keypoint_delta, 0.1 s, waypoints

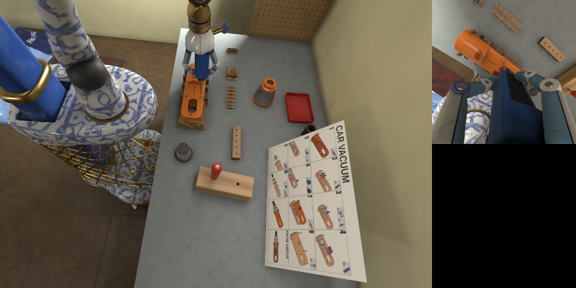R -6 561 553, 3 100 -1, 6 -1 -100, 35, tips 0 -21 144, 30 12 146, -20 12 144. Base. Camera 1582, 8 90 44, 100 -8 0

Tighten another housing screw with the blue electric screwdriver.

R500499500501499485499499514t499515493i448486463m542488469 B500500500
